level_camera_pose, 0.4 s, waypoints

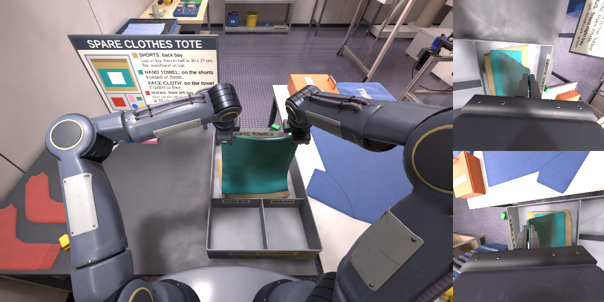R 236 473 482, 24 87 42, 0 44 -90, 3. L -7 474 482, 0 90 44, 0 -44 90, 3. Base. Head 0 49. Camera 785, 0 75 66, 100 0 0
R559618370524587542500544410003 L498618371500590544500456590003 B500500500 E500500

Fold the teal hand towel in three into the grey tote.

R559624377524589538500539408003 L498624377499592539500461592002 E500499
